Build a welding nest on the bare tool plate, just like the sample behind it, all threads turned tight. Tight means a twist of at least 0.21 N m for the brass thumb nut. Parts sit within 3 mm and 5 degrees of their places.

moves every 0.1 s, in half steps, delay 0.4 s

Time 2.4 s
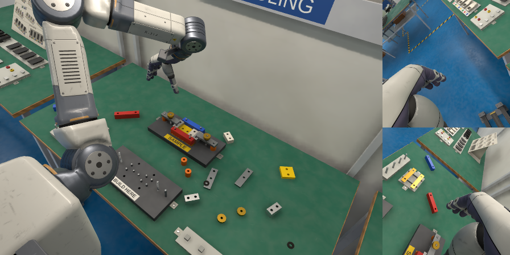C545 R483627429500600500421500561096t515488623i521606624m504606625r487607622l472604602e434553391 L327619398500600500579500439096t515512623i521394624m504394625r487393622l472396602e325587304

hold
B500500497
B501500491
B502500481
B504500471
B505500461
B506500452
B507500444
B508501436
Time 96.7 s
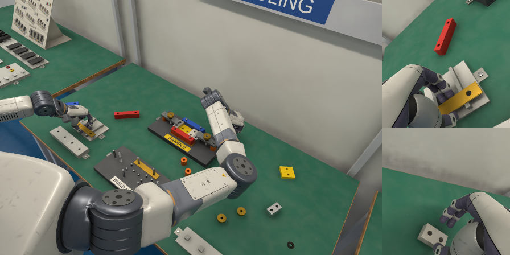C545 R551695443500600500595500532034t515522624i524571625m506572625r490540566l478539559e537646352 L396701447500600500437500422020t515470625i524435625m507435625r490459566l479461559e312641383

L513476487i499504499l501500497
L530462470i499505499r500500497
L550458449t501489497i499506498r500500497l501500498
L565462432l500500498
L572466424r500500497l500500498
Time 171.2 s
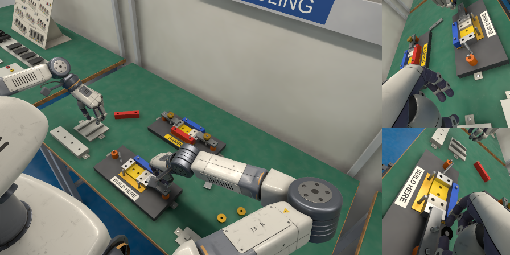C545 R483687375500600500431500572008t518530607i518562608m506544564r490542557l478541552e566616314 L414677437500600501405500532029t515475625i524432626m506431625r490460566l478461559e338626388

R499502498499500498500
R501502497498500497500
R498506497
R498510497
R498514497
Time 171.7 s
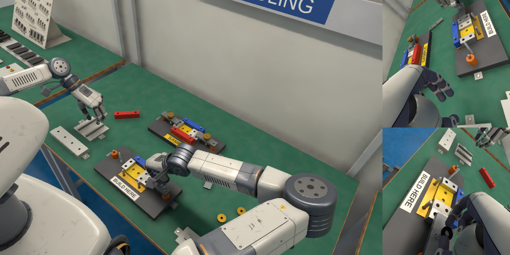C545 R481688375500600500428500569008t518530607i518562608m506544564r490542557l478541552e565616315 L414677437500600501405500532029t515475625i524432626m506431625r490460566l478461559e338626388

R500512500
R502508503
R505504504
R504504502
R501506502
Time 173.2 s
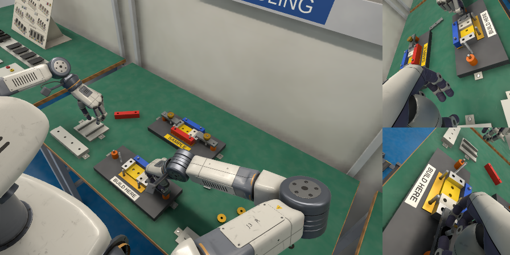C545 R481694374501600499428502569008t518530607i518562608m506544564r490542557l478541552e564620317 L414677437500600501405500532029t515475625i524432626m506431625r490460566l478461559e338626388

R500500500t500500501i500499500 L545508484
R500498500t500498500i500502500 L573512472m500497500
R500494500t500495501i500505500 L587514465498502501500e534504521
R502476499t499494500i499507500m500500502r500500502l500500502 L602516457
R509458496500502500500t499496499i499505500m500499506 L606514457500502500500
R539452486500506500500m500500506r500499506l501498505 L610516456
R570466474500512500500t500500499m500500506e535472427 L607516458e562510528
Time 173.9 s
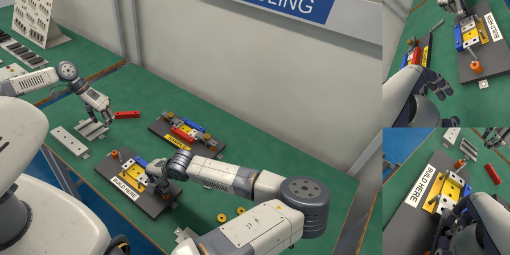C545 R481694374501600499428502569009t518529607i518563608m506544564r490542557l478541552e565620316 L424679434500600501405500532034t515478625i524429626m506428626r490460566l478461559e341627389

R594488465500516500500m500500504r500499505l500500503e542482401 L609516457500502500500e570508527
R603506459500518500500m500500503r500500502l500500502e538496392 L609514457e573506525
R607516458500520500500r500500502l500500502e533506385 L609516457e575510521
R607518458500522500500e523508385 L607516458502502499500e580512518
R607518458500522500500e516508385 L606518457e586508516
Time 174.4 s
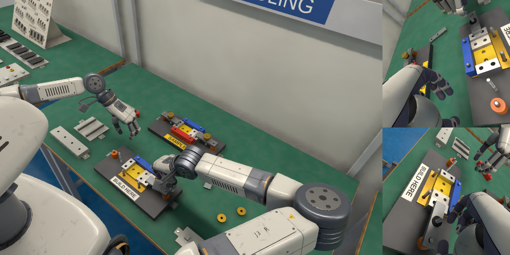C545 R490686371501600499432502573017t517524606i517569608m506544572r490541563l479539557e569615309 L449683423499600500406499533035t515478625i524429626m506428625r490460566l478461559e354630396

R607518458500524500500e507508389 L606518457
R607518458500526500500 L607516458499502498500
R607516458500526500500 L608516456
R607518458500526500500 L607516458
R607518458500526500500 L606516457502502499500e603506491
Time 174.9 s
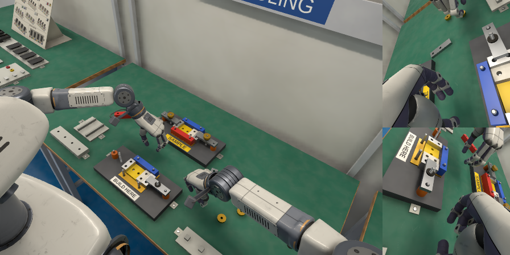C545 R516690360501600499445501584017t517524606i517569608m506544574r490541566l478539559e576616281 L476687412499600501406499535035t515478625i524429626m506428625r490460566l478461559e375632402

R609518457500528500500 L607516458e602504483
R609516457500526500500 L609516457e605504477
R607516458500526500500 L604518458
R607518458500524500500 L601520460500502500500
R605516459500522500500 L582524468
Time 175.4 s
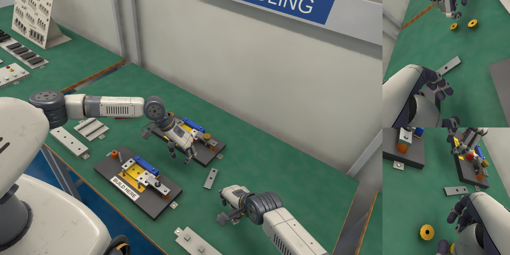C545 R542694350500600499466501594017t517524606i517569608m506544574r490541566l478539559e574618256 L503691402500600500407500536035t515478625i524429626m506428625r490460566l478461559e399635401

R605518459500520500500 L561528475
R605516459502518499500 L533520487
R599518461501516497500 L512508497
R582524468499512498500
R559530477500510500500
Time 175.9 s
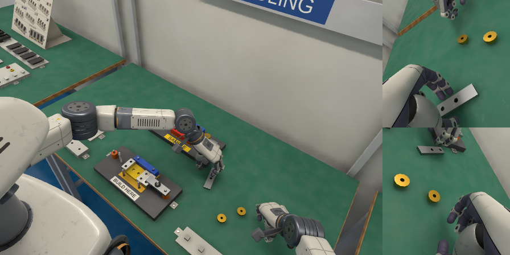C545 R569698339499600500486500599017t517524606i517569608m506544574r490541566l478539559e569619241 L526696392499600500407499538035t515478625i524429626m506428625r490460566l478461559e424637393

R531522489
hold
hold
R498500501
hold
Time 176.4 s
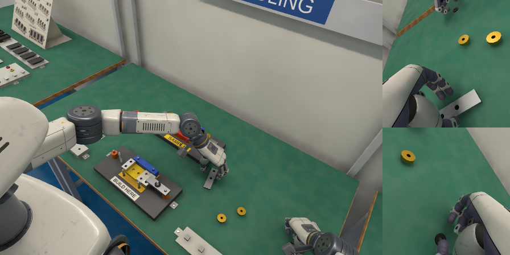C545 R589704332499600500497500600017t517524606i517569608m506544574r490541566l478539559e568619239 L529698391500600500407500537035t515478625i524429626m506428625r490460566l478461559e428639390

L500508500
L500520500
L499526498500502500500
L499524498
L500516500
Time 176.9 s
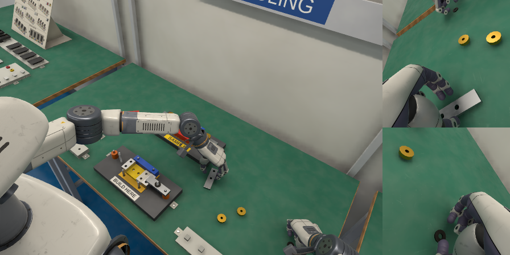C545 R589704331500600500498500600017t517524606i517569608m506544574r490541566l478539559e568619239 L529698391500600500407500537035t515478625i524429626m506428625r490460566l478461559e428639390

L500514500
L502512499
L502510499
L500506500
hold
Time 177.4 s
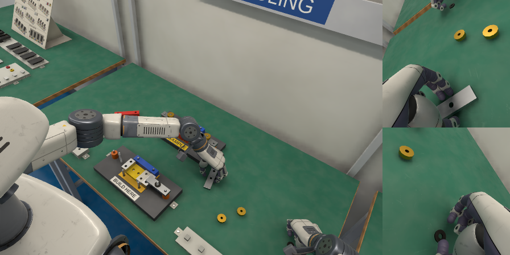C545 R589704331500600500498500600017t517524606i517569608m506544574r490541566l478539559e568619239 L529703391500600500408500538035t515478625i524429626m506428625r490460566l478461559e428642389

Li500499500
hold
Li499498500
Lt500494500i500505500m500505500
L500504500
Lm500505500
L500504500t500494500i500501500m501500500
Lt500494500
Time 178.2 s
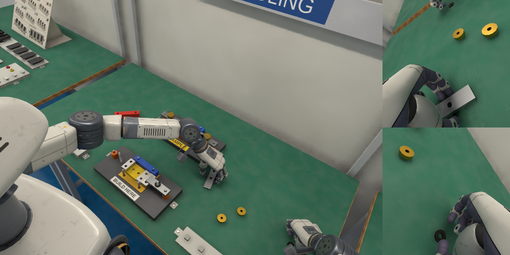C545 R589704331500600500498500600017t517524606i517569608m506544574r490541566l478539559e568619239 L529704391500600500408500538035t515478624i524429625m506428625r490460566l478461559e429643389

Lt500493500m500499500
Lt500493499
Lt500492499
Lt501491498i499504499m500503499
L500502500t502481494i499510497m500508497r500499498l501499498
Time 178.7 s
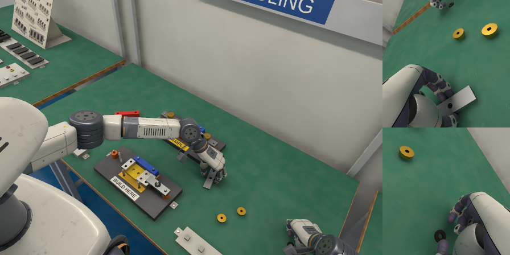C545 R589704331500600500498500600017t517524606i517569608m506544574r490541566l478539559e568619239 L529704391500600500408500538025t515472625i524432626m506432625r490460566l478461559e429642389

L500496500t503472489i498515495m500513495r500500497e498492504
L498474501499498498500t503471488i498516495m499514495r500500497l501499497e492480513
L491450501499494498500r500500497
L461438507500484500500r500500497l501500498
L429442512500474500500r500500497l500500498
L406458515500464500500t504473489r500500497l500500498
L402472516499460498500e386458542
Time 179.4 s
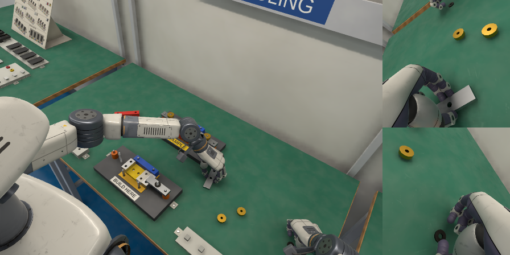C545 R590705331500600500498500600017t517524606i517569608m506544574r490541566l478539559e568619239 L529703391500600500407500538020t514468624i524433625m507433625r490460563l479460557e428641389

L405484514500460500500r500499497l500499498e399462530
L410484513498460501500e405466521
L415486510498460501500
L417484513498458501500r500499499l500499498
L417488513498458501500
